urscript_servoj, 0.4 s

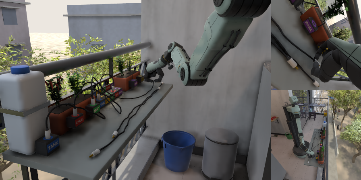R joints 41 42 66 31 -75 -77, 712 -410 30, 22 -32 -92, 86 50 4, 0, tips 22 42 128, 27 69 131, 8 54 75, -13 51 67. Torso joints 536. Base. Camera -155 613 371, 68 -68 -28, -70 -71 0
servoj([0.7092, 0.7353, 1.1495, 0.5332, -1.3154, -1.3480])
rq_move(254)
set_thumb([0.022, 0.042, 0.128])
set_index([0.027, 0.069, 0.131])
set_middle([0.008, 0.054, 0.075])
set_ring([-0.013, 0.051, 0.067])
set_torso([0.536])
set_base([0.000, 0.000, 0.0000])

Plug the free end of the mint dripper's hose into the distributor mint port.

servoj([0.6811, 0.7729, 1.2471, 0.4533, -1.4727, -0.9671])
rq_move(255)
set_thumb([0.024, 0.051, 0.125])
set_index([0.026, 0.060, 0.126])
set_middle([0.008, 0.054, 0.076])
set_ring([-0.014, 0.053, 0.067])
set_base([0.000, 0.000, 0.0003])
